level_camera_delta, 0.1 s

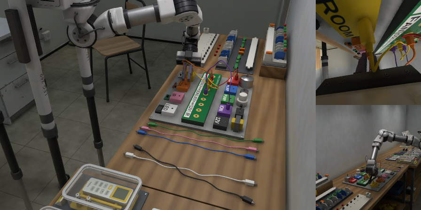R 123 617 1154, -16 57 -80, 98 -1 -21, 11. Base. Camera 677, 0 55 83, 100 0 0

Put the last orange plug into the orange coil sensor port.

R500511500501500500489 B500500500
